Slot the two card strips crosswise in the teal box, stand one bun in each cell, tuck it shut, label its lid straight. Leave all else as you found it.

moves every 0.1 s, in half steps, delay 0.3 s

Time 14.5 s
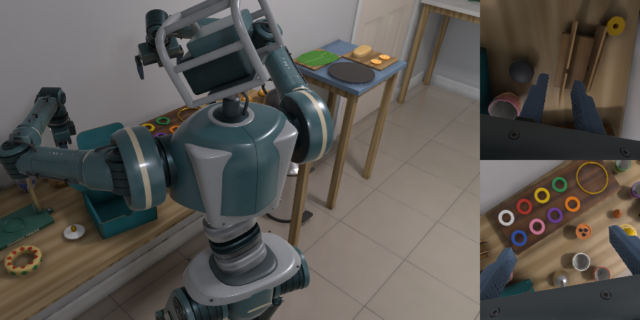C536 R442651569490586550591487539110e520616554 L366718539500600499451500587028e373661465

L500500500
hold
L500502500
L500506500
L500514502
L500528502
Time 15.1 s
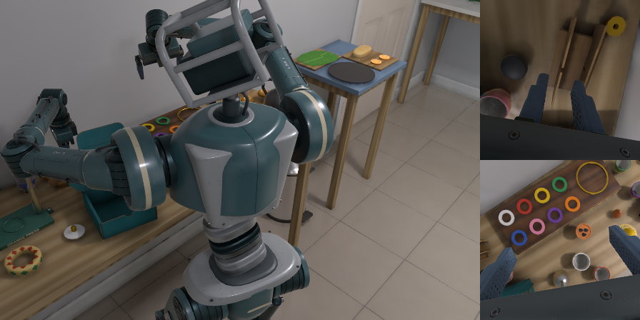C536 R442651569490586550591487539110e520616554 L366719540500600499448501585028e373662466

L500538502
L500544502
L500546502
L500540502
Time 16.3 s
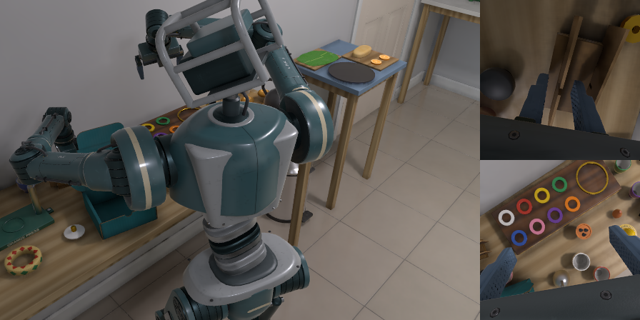C536 R442651569490586550591487539110e520616554 L366734541500600499448501585028e376668468

hold
hold
hold
hold
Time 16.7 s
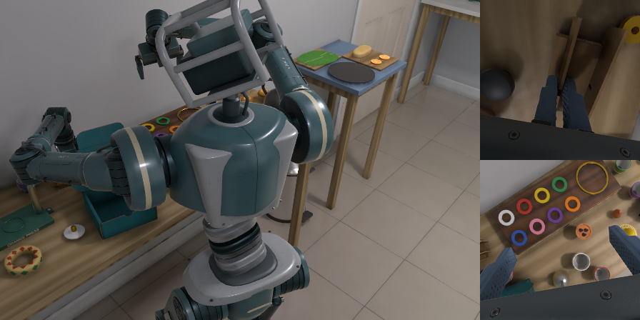C536 R442651569490586550591487539110e520616554 L366734541500600499448501585003e376668468

hold
L500494500
L500486500
L500470500
L502454498
L506432496
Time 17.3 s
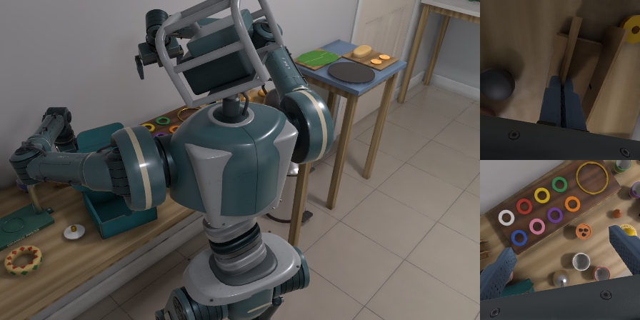C536 R442651569490586550591487539110e520616554 L366734541500600499448501585002e376668468

L512412492e485460484
L520396485
L527386479500500500500
L535382473
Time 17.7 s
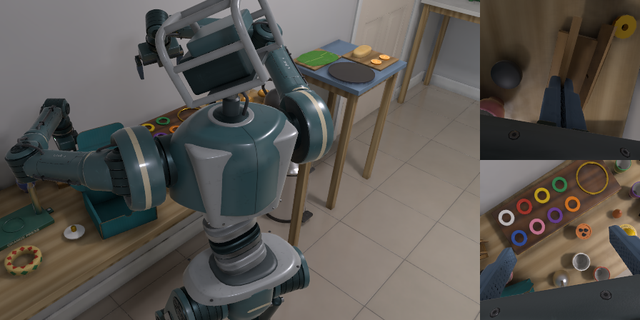C536 R442651569490586550591487539110e520616554 L367722540500600500448500585002e373662466

L539382469
L541382467e492454486
Re500502500 L543382467e493436484
L547384464e495420478
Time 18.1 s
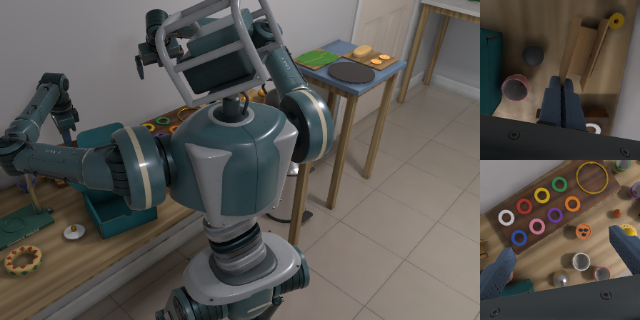C536 R442651569490586550591487539110e520616554 L373698535500600500448500585002e370654461

L551390460500498500500e499410472
L558404452e505408468
L566422444e509416458
L574456440e507440454
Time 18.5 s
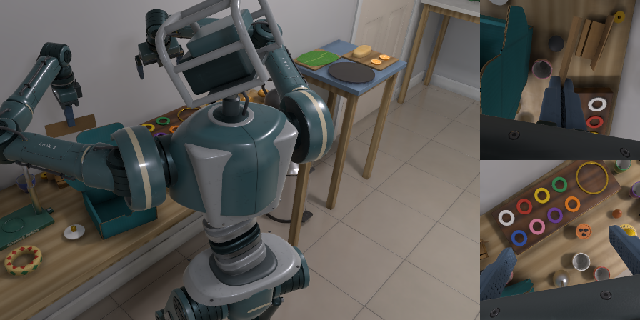C536 R442651569490586550591487539110e520616555 L383673527500600500448500585002e369638457

L576496438e501476458
L570542444e495506464
L562578452500498500500
L551604464
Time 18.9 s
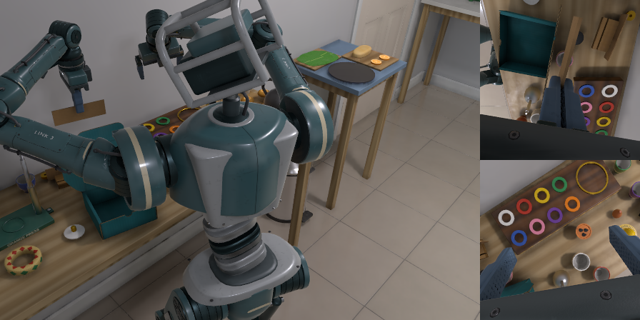C536 R442651569490586550591487539110e520616554 L397660514499600500447500585002e370625447

L539616477
L530624489
L522624497
L514612504
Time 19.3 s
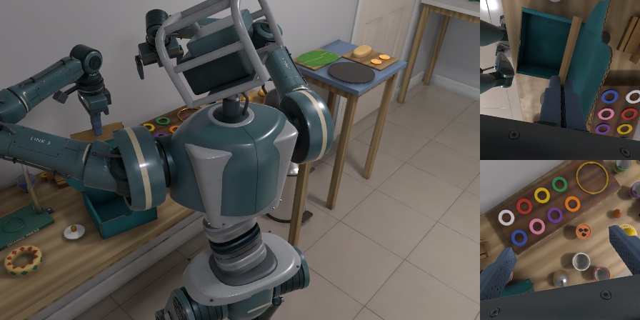C536 R442651569490586550591487539110e520616554 L409677504499600500446500584002e368632443

L508596508
L504568508
L502542506
L500520504
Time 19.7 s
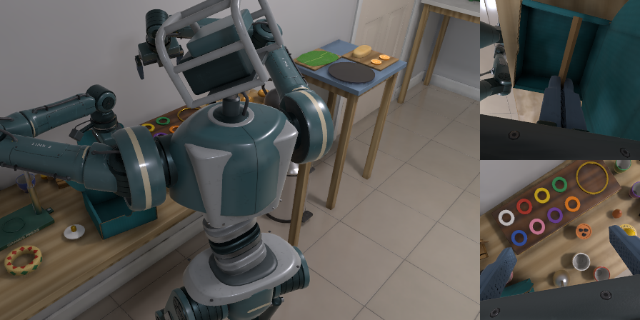C536 R442651569490586550591487539110e520616554 L413702504500600499446501584002e367641446

hold
hold
hold
L502504498
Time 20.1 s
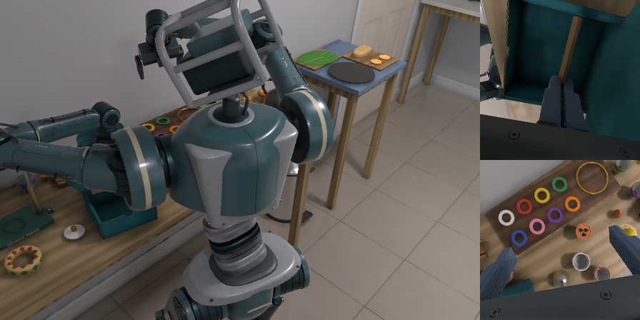C536 R442651569490586550591487539110e520616554 L414710505500600500446500584002e367644448

L502512498
L504526496
L504534496
L504542498
L502548498
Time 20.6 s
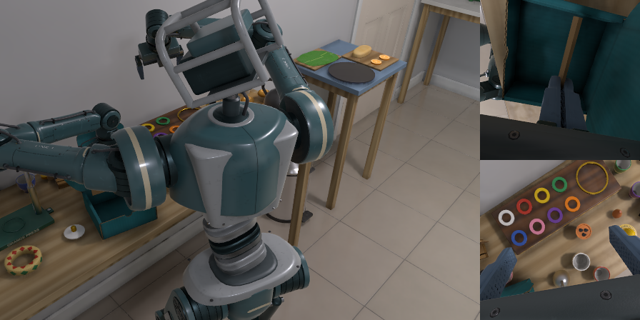C536 R442651569490586550591487539110e520616554 L414712504500600500446500584002e367645448

L500550498e500514506
L500550500
L500546502
L500542500
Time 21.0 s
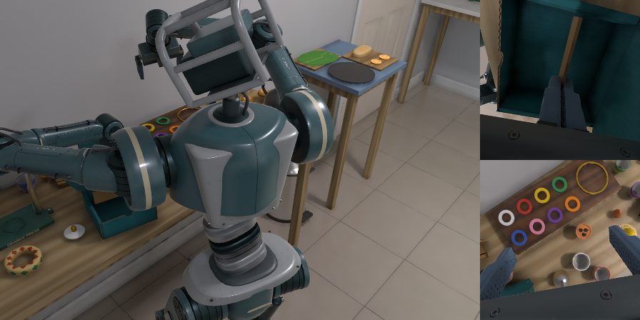C536 R442651569490586550591487539110e520616554 L415721504500600500446501584002e367648450

L500536500
L500530500
L500522500
L500514500
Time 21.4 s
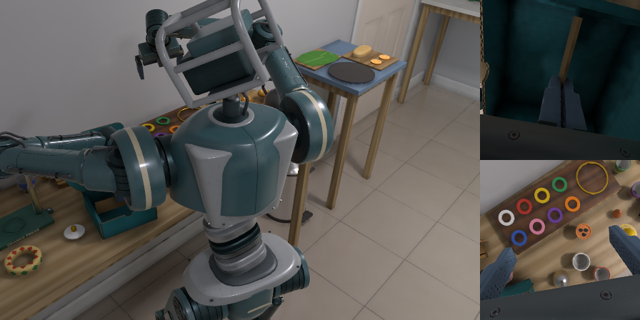C536 R442651569490586550591487539110e520616554 L415731504500600500446501584002e368652451

L500508500
L500506500500500500510
L500504500500500500506
hold
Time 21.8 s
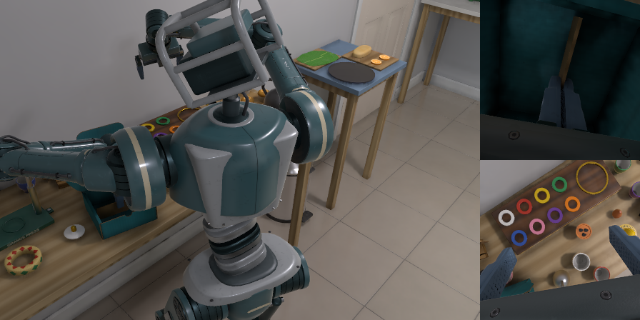C536 R442651569490586550591487539110e520616554 L415735504500600500446500584002e368654452

hold
hold
hold
hold
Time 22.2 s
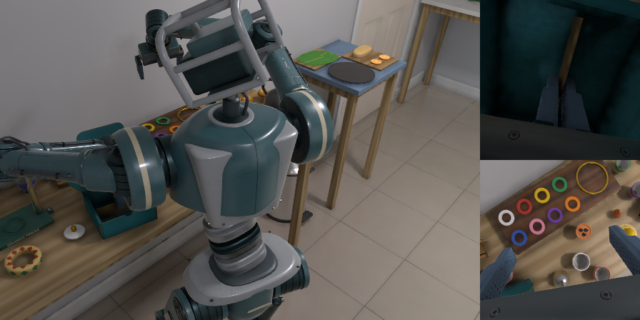C536 R442651569490586550591487539110e520616554 L415736504501600500446501584006e368654452

hold
L500498500500500500522
L500494500
L500486500
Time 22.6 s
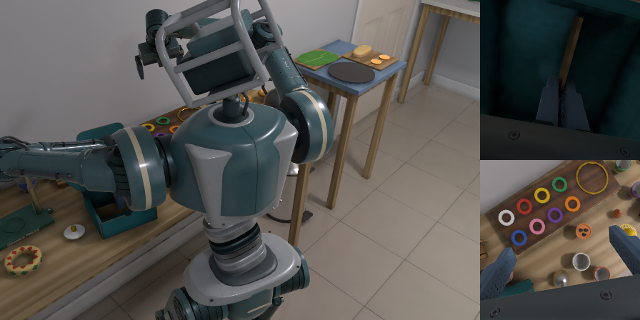C536 R442651569490586550591487539110e520616554 L415736504501600500446500584006e368654452

L500470500
L498452498e498472492
L494430496
L486410492
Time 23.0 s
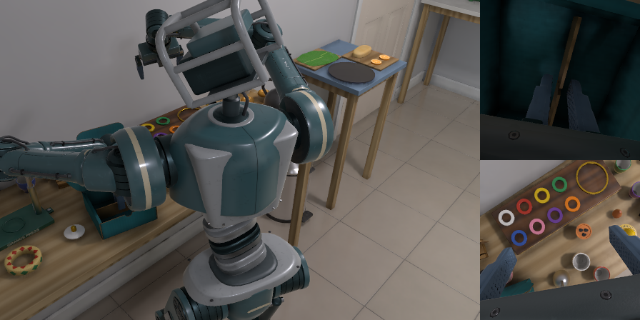C536 R442651569490586550591487539110e520616554 L415733504501600500446500584028e368653451

L477396483
L467390475
L457388469
L449392466
